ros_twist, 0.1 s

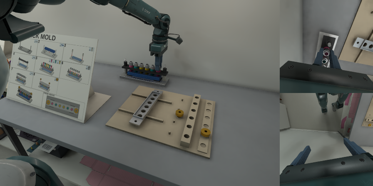R 317 -153 492, 0 0 -100, 0 100 0, 110. L 272 729 84, 0 0 -100, -33 -94 0, 21. Base. Camera 246 -42 425, -7 84 -54, 100 8 0

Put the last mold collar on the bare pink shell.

right_twist: {linear: {x: 0.000, y: 0.000, z: 0.000}, angular: {x: 0.00, y: 0.00, z: 0.00}}
right_gripper: {position: 0.110}
left_twist: {linear: {x: 0.000, y: 0.000, z: 0.000}, angular: {x: 0.00, y: 0.00, z: 0.00}}
left_gripper: {position: 0.010}
cmd_vel: {linear: {x: 0.000, y: 0.000}, angular: {z: 0.00}}
